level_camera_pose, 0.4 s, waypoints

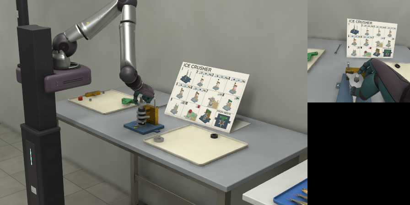R -57 672 2172, -20 87 45, 91 -1 42, 27, tips 15 17 124, 15 73 125, 7 45 62, -10 43 56, -22 42 51. Base. Camera 813, 0 30 95, 100 0 0
R486668793480587545591499542027t500500500i500500500m500500500r500500500l500500500 B500500500

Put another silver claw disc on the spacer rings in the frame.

R486673793479587545591500542012t501517497i502485497l501500500
